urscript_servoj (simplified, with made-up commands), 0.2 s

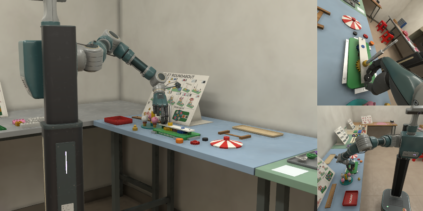R joints 107 28 121 95 31 58 -67, 159 -564 56, 0 0 -100, -94 34 -1, 23, tips 14 28 124, 24 67 125, 6 65 126, -10 42 56, -22 42 51. Torso joints 655. Base. Camera -1556 307 424, 89 -44 -15, -44 -90 0
servoj([1.8598, 0.4915, 2.1053, 1.6502, 0.5328, 1.0123, -1.1680])
rq_move(194)
set_thumb([0.014, 0.028, 0.124])
set_index([0.024, 0.067, 0.125])
set_middle([0.006, 0.065, 0.126])
set_ring([-0.010, 0.042, 0.056])
set_little([-0.022, 0.042, 0.051])
set_torso([0.655])
set_base([0.000, 0.000, 0.0000])

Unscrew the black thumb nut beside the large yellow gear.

servoj([1.8433, 0.6025, 2.0819, 1.5237, 0.6416, 1.2599, -0.9067])
rq_move(178)
set_thumb([0.014, 0.024, 0.124])
set_index([0.024, 0.070, 0.125])
set_middle([0.006, 0.068, 0.125])
set_base([0.000, 0.000, -0.0001])
